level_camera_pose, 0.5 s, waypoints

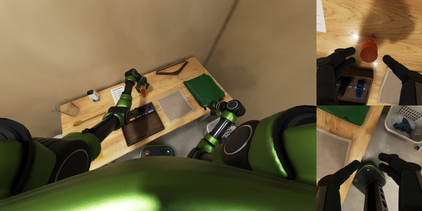R 385 739 313, 12 98 17, 82 0 -58, 36, tips 0 -27 145, 12 26 146, -12 26 146. L -144 826 570, -4 100 -2, 87 5 48, 55, tips 0 36 145, 12 -35 146, -12 -35 146. Base. Camera 942, 0 90 44, 100 0 0
R596685328512598517582500442036t500500500i500500500m500500500 L464707393496600498587505548055t500500500i500500500m500500500 B500500500

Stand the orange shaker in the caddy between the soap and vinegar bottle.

Rt500499500m500501500 L464711393495600498587505548054t500498500i500502500m500502500
